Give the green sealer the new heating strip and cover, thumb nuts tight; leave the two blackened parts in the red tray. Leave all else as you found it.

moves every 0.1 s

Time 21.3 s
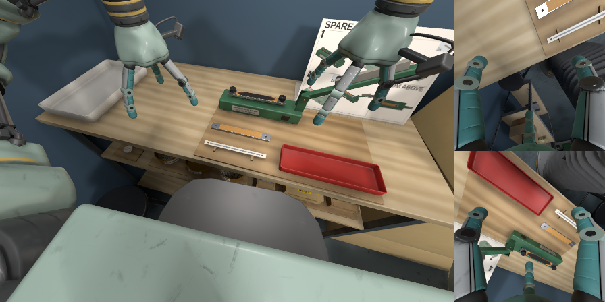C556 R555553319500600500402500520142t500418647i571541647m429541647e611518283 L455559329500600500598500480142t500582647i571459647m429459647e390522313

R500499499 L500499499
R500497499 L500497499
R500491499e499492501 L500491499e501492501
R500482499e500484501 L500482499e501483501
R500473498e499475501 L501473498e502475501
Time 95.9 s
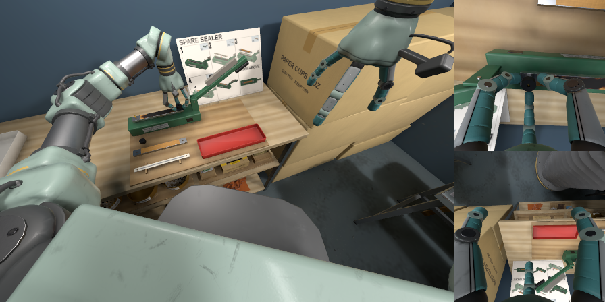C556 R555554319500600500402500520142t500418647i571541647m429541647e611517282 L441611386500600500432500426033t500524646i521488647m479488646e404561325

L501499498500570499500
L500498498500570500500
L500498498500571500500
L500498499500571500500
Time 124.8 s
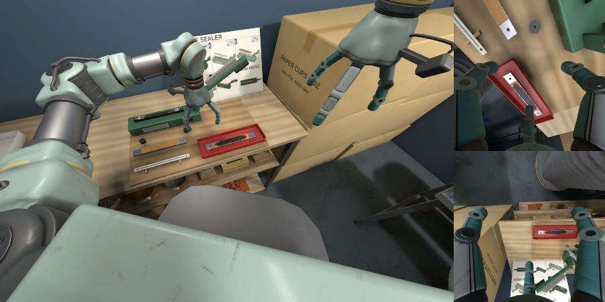C556 R555554319500600500402500520142t500418647i571541647m429541647e611517282 L467607360500600500467500594110t500565646i554469647m447469646e407553328

L429497523t500494500i490506500m511506500
L430496523t500493500i490506500m511506500
L429496522t500492501i490506500m511506500
L429496523t500492500i490506497m511506495
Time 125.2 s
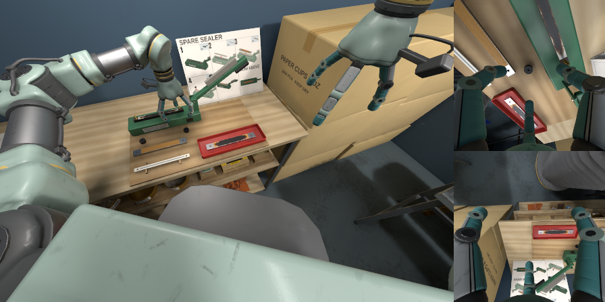C556 R555554319500600500402500520142t500418647i571541647m429541647e611517282 L442606368500600499467501594085t500556647i542476647m460477646e393550320

L431497522t500491500i490506494m510506491
L441497519t500491500i490506490m511507487
L453497515t500490499i489506489m510506491
L471497509t500488493i490506492m504502495
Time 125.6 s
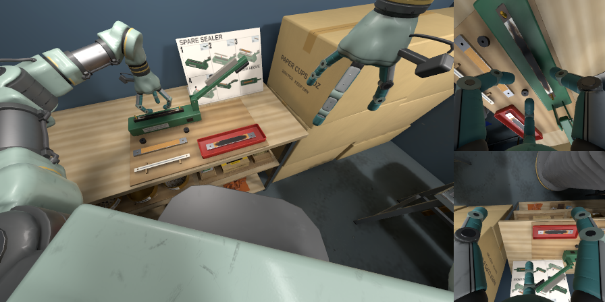C556 R555554319500600500402500520142t500418647i571541647m429541647e611517282 L422605375501600499466501594056t500544646i528484635m473485634e386549314

L485498504t500488489i497502495m503502498
Lt500488488i498501498m503502499
L499498499t500490492i498501499
L500498499t500494500i494503498m505503498
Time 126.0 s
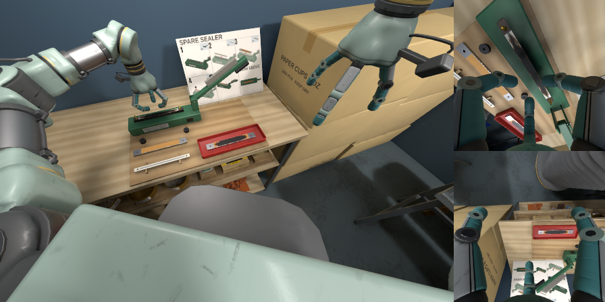C556 R555554319500600500402500520142t500418647i571541647m429541647e611517282 L419605376500600500467500594041t500529633i525486632m476487632e385548314

Lt500506504i498501500m501500500
Lt500502500
Lt500499497
Lt500495496
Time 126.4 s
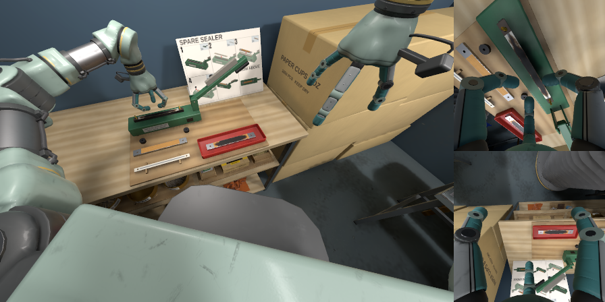C556 R555554319500600500402500520142t500418647i571541647m429541647e611517282 L419605376500600500467500594039t500530634i523487632m477487632e385548314

hold
Lt500496498i498501499m502501499
Lt500498500i501500500m499500500
hold
Li501499501
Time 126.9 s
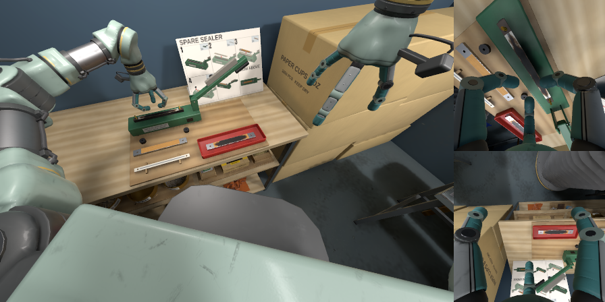C556 R555554319500600500402500520142t500418647i571541647m429541647e611517283 L419605376500600500467500594038t500527633i524486633m477487632e385548314

hold
hold
L502498498
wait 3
L501506499
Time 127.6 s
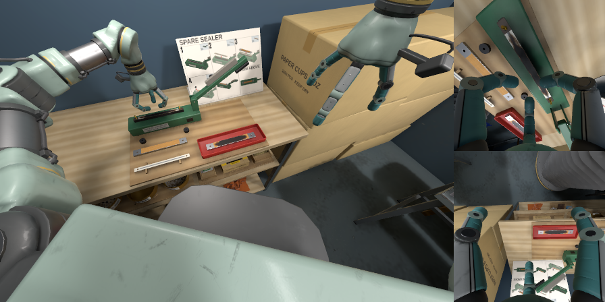C556 R555554319500600500402500520142t500418647i571541647m429541647e611517283 L419605376500600500466500594038t500527633i524486633m476487632e385548314

L501515499
L501522498
L500524498
L500522498
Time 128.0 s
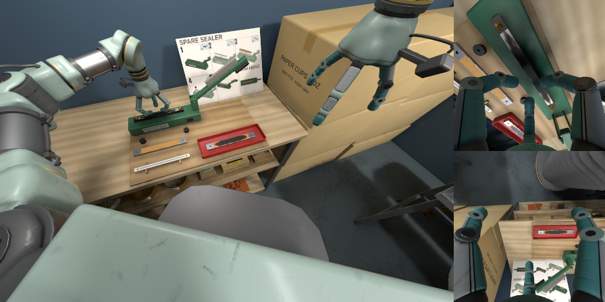C556 R555554319500600500402500520142t500418647i571541647m429541647e611517282 L420612376500600500467500594038t500527633i524486633m476487632e385552314

L500520498
L501513498
L501507499
hold
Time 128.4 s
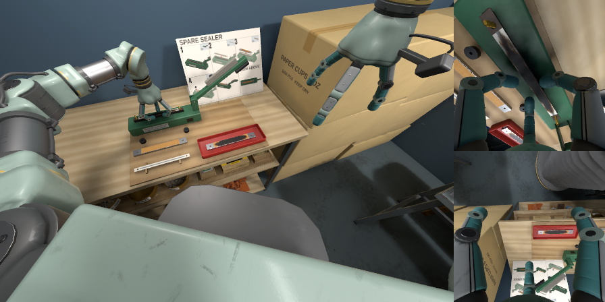C556 R555554319500600500402500520142t500418647i571541647m429541647e611517282 L419618375500600500467500594038t500527633i524486633m476487632e385555314

hold
hold
Lt500496500i496502500m503502500
Lt500495500i496503500m504502500
Lt500495500i496503500m504502500
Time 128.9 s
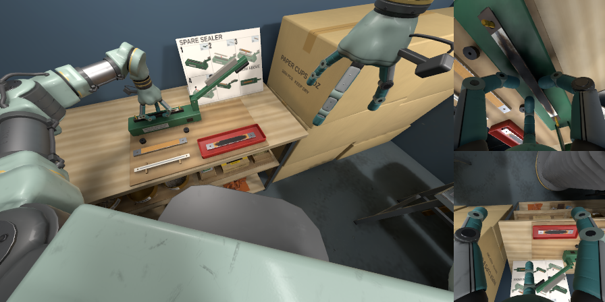C556 R555554319500600500402500520142t500418647i571541647m429541647e611517282 L419618376500600500467500594032t500524633i521488633m478488632e385555314

Lt500497500i495503500m504502500
Lt500502500i495503500m504502500
Li495502500m504502501
Li495503500m504502501
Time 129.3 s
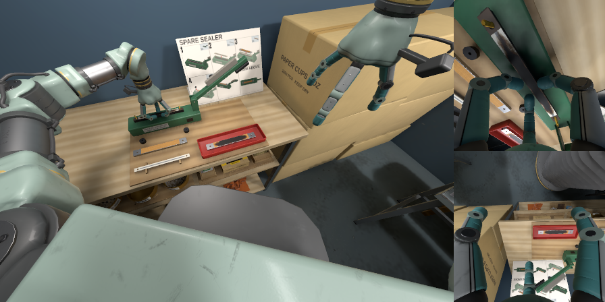C556 R555554319500600500402500520142t500418647i571541647m429541647e611517282 L419618376500600500467500594025t500524633i516491633m483490633e385555314

Li495503500m504503500
Li495503500m505503500
Li495503500m505503500
Li495503500m505503500
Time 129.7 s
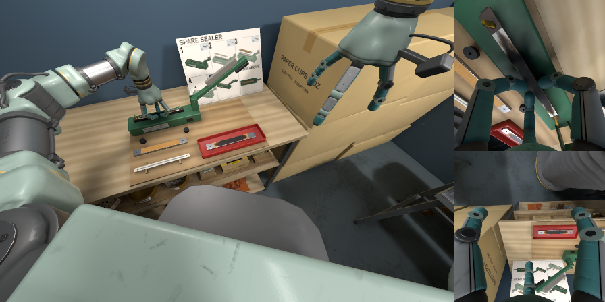C556 R555554319500600500402500520142t500418647i571541647m429541647e611517283 L419618375500600500467500594017t500524633i510494633m488493633e385555314

Li495503500m505503500
Li495503499m505503499
Lm505503499
Lt500496499i498502498m502501498
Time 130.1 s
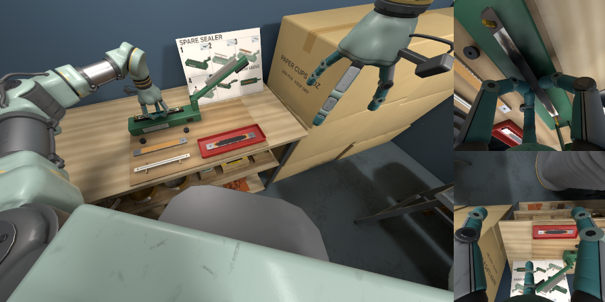C556 R555554319500600500402500520142t500418647i571541647m429541647e611517283 L419618376500600500467500594011t500525633i506496634m493496633e385555314

Lt500494498i496503496m504502496
Lt500493497i494503495m505503495
Lt500495498i495503496m504502497
hold
hold
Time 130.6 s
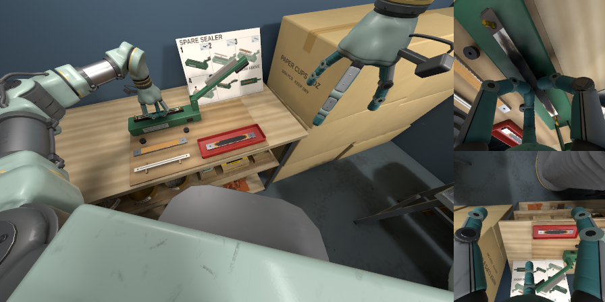C556 R555554319500600500402500520142t500418647i571541647m429541647e611517283 L419618376500600500467500594009t500522632i506496633m493496632e385555314

L501493498
L501488498
L501482499
L501481499
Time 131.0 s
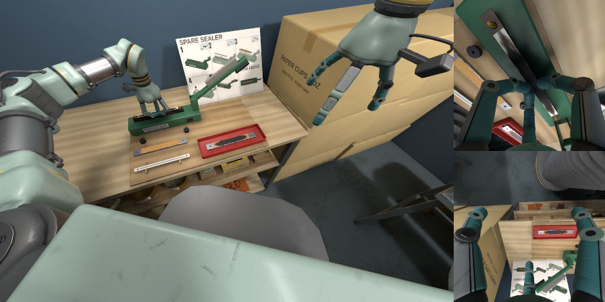C556 R555554319500600500402500520142t500418647i571541647m429541647e611517282 L420615375500600500467500594009t500522633i506496633m493496632e385553314

L501478499
L501477498
L500481499
L500488499
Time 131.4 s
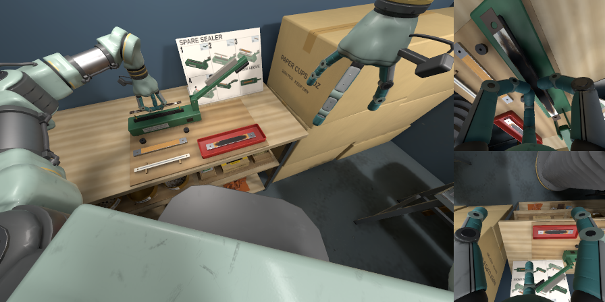C556 R555554319500600500402500520142t500418647i571541647m429541647e611517283 L420608375500600500467500594009t500522633i506496633m493496632e385550314

hold
hold
L501498498
hold
hold
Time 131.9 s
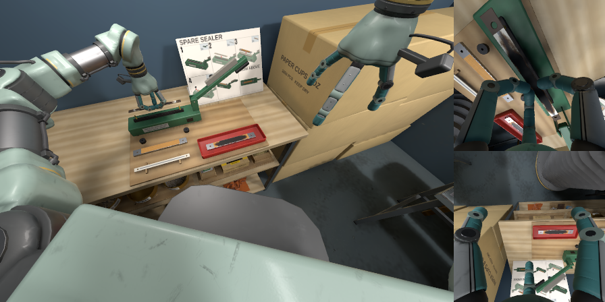C556 R555554319500600500402500520142t500418647i571541647m429541647e611517282 L420607375500600500467500594009t500522633i506496633m493496632e385549314

hold
hold
L511498485t500495498m504503497
L523498470
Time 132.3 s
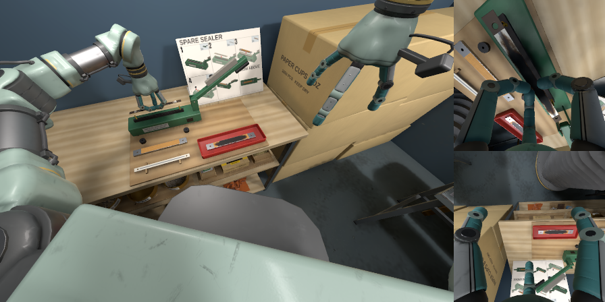C556 R555554319500600500402500520142t500418647i571541647m429541647e611517282 L421607373500600500467500594009t500522633i506496632m493496632e385549313

L536499456
L544499451
L552501453
L558503459
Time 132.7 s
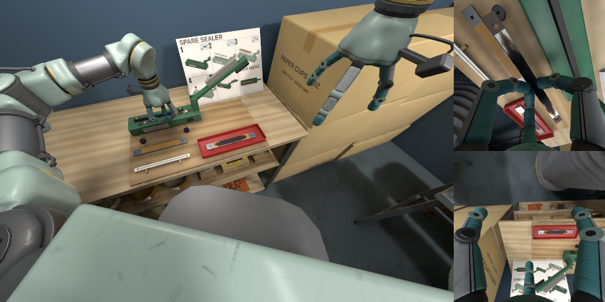C556 R555554319500600500402500520142t500418647i571541647m429541647e611517283 L437608358500600500467500594008t500522633i506496632m493496632e382551312

L564506470
L568507480
L570509487
L570508491
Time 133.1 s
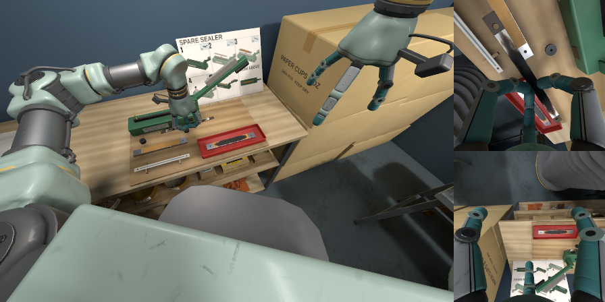C556 R555554319500600500402500520142t500418647i571541647m429541647e611517283 L460611351500600500467500594008t500522633i506496632m493496632e394554321

L570509492
L570509492
L570509492
L568509493
